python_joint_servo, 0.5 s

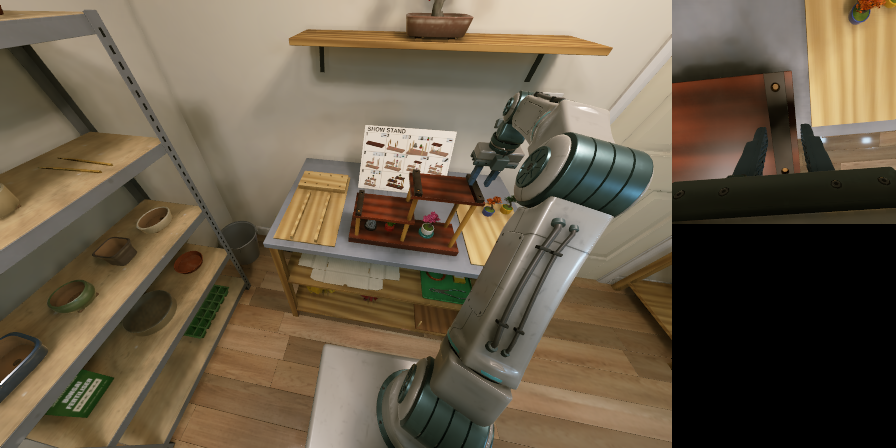R joints 26 35 12 67 -6 74 -13, 646 -196 301, 10 -1 -99, -3 -100 0, 36. Torso joints 529. Base. Camera 3 162 721, 68 10 -73, 15 -99 0
arm.servo_j([0.457, 0.605, 0.215, 1.164, -0.101, 1.283, -0.228])
arm.gripper.move(0.036)
torso.move(0.529)
base.move(0.000, 0.000, 0.000)

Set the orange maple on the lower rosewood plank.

arm.servo_j([0.601, 0.525, 0.189, 1.434, -0.023, 0.739, -0.235])
arm.gripper.move(0.064)
